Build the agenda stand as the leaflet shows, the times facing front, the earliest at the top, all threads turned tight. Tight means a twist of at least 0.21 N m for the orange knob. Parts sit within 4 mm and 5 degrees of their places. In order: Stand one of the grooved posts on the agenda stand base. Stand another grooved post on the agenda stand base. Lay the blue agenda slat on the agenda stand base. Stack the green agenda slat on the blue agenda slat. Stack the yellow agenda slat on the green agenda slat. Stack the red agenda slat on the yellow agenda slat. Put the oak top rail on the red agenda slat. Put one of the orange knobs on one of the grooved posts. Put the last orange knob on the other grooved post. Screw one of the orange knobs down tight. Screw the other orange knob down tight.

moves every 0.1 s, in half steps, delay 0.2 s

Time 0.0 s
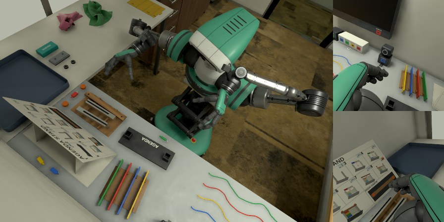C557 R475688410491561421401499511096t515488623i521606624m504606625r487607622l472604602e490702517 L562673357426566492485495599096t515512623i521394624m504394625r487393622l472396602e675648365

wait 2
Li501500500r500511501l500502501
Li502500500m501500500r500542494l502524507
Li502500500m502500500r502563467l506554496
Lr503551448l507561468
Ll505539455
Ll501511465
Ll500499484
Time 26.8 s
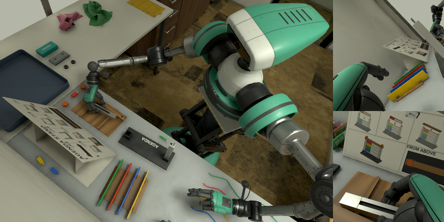C557 R452740394544587476449502414019t515528624i524561625m507563624r490540563l479540556e520691451 L570722285432573510570568479096t515512623i523394624m506394625r490460566l479461560e633622271

Rt504517495i498490497m499494498l500500498
Rt504519494i498488496m500493497r500501497l500500498
R500498500t504520494m500492497r500501497l500501498
R500498500m500493497l500501498
R503494499501500503500r500501498
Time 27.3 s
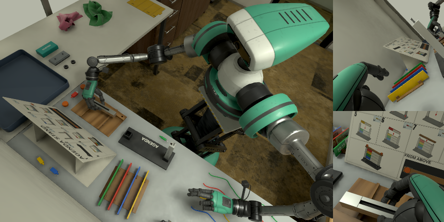C557 R452733394544587476449502414019t517528624i524562626m506563625r490541558l479541553e520691453 L570721285432572510570568479096t515512623i523394624m506394625r490460566l479461560e633622271

R519478486508500516500
R539460468518500531500
R553446455524500542500i497487495r500502499
R559438451526500547500
R563432446527500550500
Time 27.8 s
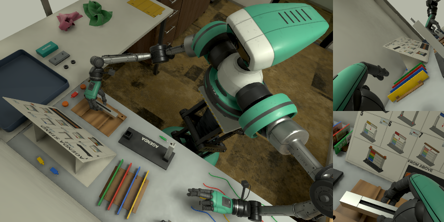C557 R456728391531594483449501414019t517528624i524562626m506563624r490542556l478542551e523693458 L570722285432573510570568479096t515512623i523394624m506394625r490460566l479461560e633622271

R565436447528500553500
R563442446530500553500
R563452446530500553500
R561460445530500553500
R563470446531500552500
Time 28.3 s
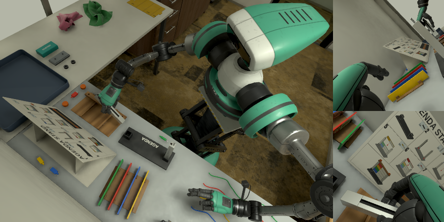C557 R470714379486599508449500414019t518528624i523562625m506562624r490543556l478542551e527694465 L570722285432573510570568479096t515512623i523394624m506394625r490460566l479461560e633622271

R561476447530500553500
R561484447530500553500
R560494449530500553500
R560500449530500553500
R553512455526500547500
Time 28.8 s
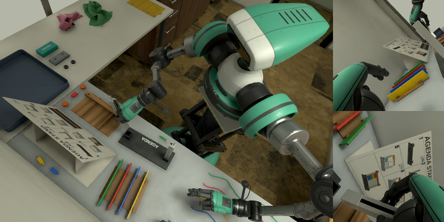C557 R484707366444577531449498414019t518528624i523562625m506562624r490543556l478542551e524696454 L570722285432573510570568479096t515512623i523394624m506394625r490460566l479461560e633622271

R540530467520500536500
R523536481512500522500
R509524493
hold
hold
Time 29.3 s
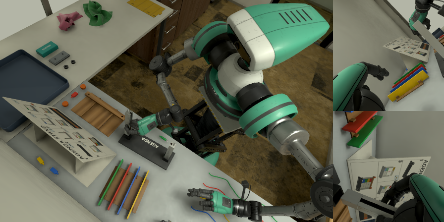C557 R493712358423548542451497413019t518528624i523562625m506562624r490543556l478542551e525699441 L570722285432573510570568479096t515512623i523394624m506394625r490460566l479461560e633622271

R500498500
hold
R498502499507500499500
R499508497512498496500
R499516497512498496500
R500520500508498497500e498496499
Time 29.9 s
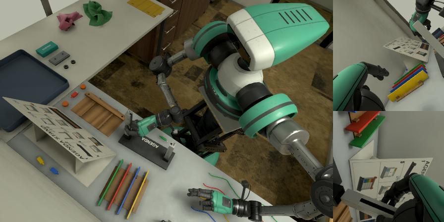C557 R493712358424548543451500413019t518528624i523562625m506562624r490543556l478542551e526699440 L570722285432572510570568479096t515512623i523394624m506394625r490460566l479461560e633622271

R500526500e498500504
R499528502
R499534502
R500534500
R502528501
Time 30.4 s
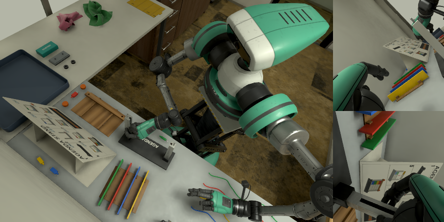C557 R493719358424547545452505413019t518528624i523562625m506562624r490543556l478542551e526699440 L570722285432573510570568479096t515512623i523394624m506394625r490460566l479461560e633622271

R502516501
R500506500
hold
hold
hold
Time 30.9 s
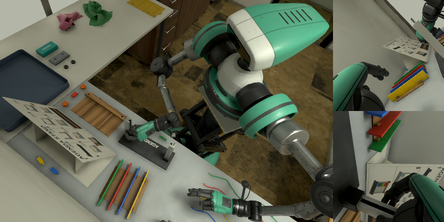C557 R493724358424547545452505413019t518528624i523562625m506562624r490543556l478542551e527701440 L570722285432572510570568479096t515512623i523394624m506394625r490460566l479461560e633622271

R502500501t501511497i499493498m500497499 L501490492489492517500t500495501i500508501m500505500
R503500499t500501500i500499500m500499500 L502480484476484531500t500490501i500514501m500511500
R505498498t500499500i500501500m500501500 L503476477470478542500t500489501i501514501m500512500
R509492495t500499500i500502500m500502500 L501476477470478542500t500487500i501511500m500512500
R528466485497498497500t500498500i500502500m500502500 L496476479468478541500t500488500i500511500m500512500
R547434476491494490500t500498500i500502500m500503500 L484478481466476536500t500488500i500511500m500512500
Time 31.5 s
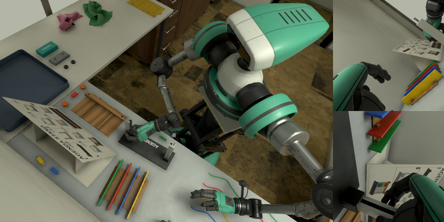C557 R493724358424547545452505413021t518526625i523563626m506563624r490543556l478542551e527701440 L570718281420560494559577475082t515503624i523408626m506404625r490460566l479461560e637627270

R538402485484490481500t499494500i500508500m500507501r500499502l500499501e487486488 L450486490466476520500t500487500i500511500m500512500
R514386503478484469500t498496500r500498506l500499503 L412492503465478501500t500488500i500512500m500512500
R491390522471480460500r500498504l500499503 L387502516472484478500t500490500i500512500m500512500
R481410535466478456500t498500500m500502500r500497504l501498506 L379510526481488462500t500491500i500513500m500512500
R475432544464476455500r500498504 L379516531489490452500t500491500i500506500m500511500
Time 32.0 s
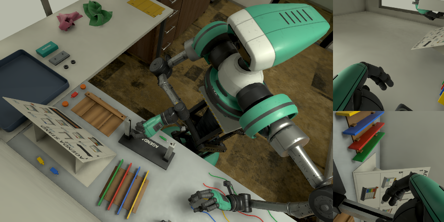C557 R501707354428561534458502409033t517522625i523570626m506570625r490542558l478541552e525699438 L560713276413534464548579461046t515484624i524425626m506422625r490460566l479461560e643638270

R475448544466476456500m500501500l500500503 L387516534494492450500t500490500i500505500m500505500
R478466538470480462500l500500502 L405514530499496456500t500501500m500501500
R483480532476486469500r500500502 L424512527500498463500t500496499i499505499m500503499r500500499l500500499
R485490526480488475500 L435512521500498468500t500498500i500501500m500502500
R485494526482488475500r500501501 L437512522502498468500t500496499i500502499m500502499
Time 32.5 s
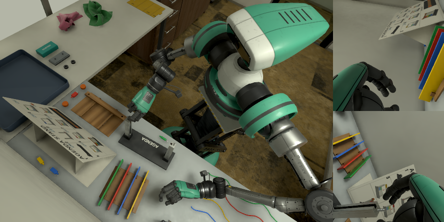C557 R496691362454589501475488404036t515521625i523572626m506572625r490539564l478539558e526697454 L532717282434558452575552459021t515472625i524437626m506435625r490460566l479461560e644649269

R482498527480486475500r500501501 L432510524502500468500t501490497i500504498m500504498r500500498l500499498
R481502531479486472500 L428510527500500468500t500501500i500499500m501500500r500500501l500500501
R480504533479486472500 L427514526500498468500t500496500i500501500m500502500r499500500l500499500
R475512540475482466500 L413520527499498461500t500493498i499503499m500504499r500500498l500500498
R470522546469478459500 L400526533499498454500t501488496i499505498m500506498l501500497
